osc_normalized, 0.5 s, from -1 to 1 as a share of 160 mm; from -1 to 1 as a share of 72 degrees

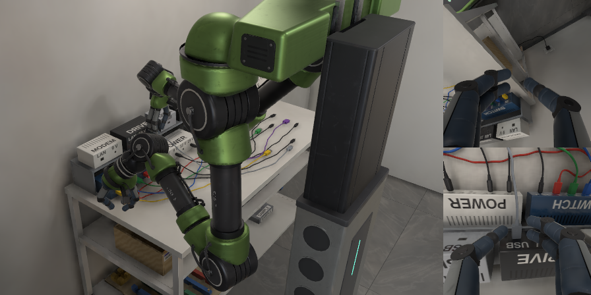R 679 -234 932, 6 10 -99, -14 99 10, 27, tips 0 -22 146, 12 23 147, -12 21 147. L 439 190 949, 28 -11 -95, 58 81 7, 18, tips 0 18 145, 12 -17 146, -12 -17 146. Base. Camera -384 870 1764, 49 -70 -51, -81 -59 3

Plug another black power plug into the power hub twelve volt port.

[-0.759, -0.179, 0.145, -0.037, -0.211, -0.083, 0.61, 0.000, 0.008, -0.001, 0.000, -0.006, 0.001, 0.000, -0.007, 0.003, -0.349, -0.544, -0.153, 0.081, 0.084, -0.459, 0.69, 0.000, 0.000, 0.000, 0.000, 0.000, 0.000, 0.000, 0.000, 0.000, 0.000, 0.000, 0.000]
